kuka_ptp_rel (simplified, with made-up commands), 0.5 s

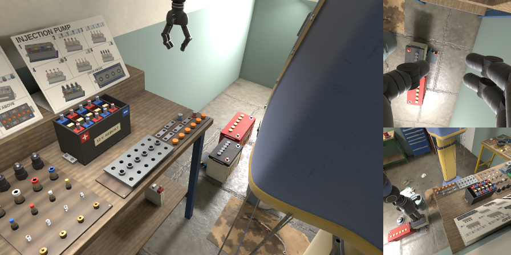R joints 102 65 -120 81 -72 7 104, 741 -700 1064, -1 -1 -100, 100 2 -1, 47, tips 0 -36 176, 15 34 178, -15 34 178. Torso joints 916. Base. Camera 149 490 1565, 29 -74 -61, -90 -42 9

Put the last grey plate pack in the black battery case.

GRIP(47.5)
SET_base({forward -4.0, left -90.3, turn_left 0.20})
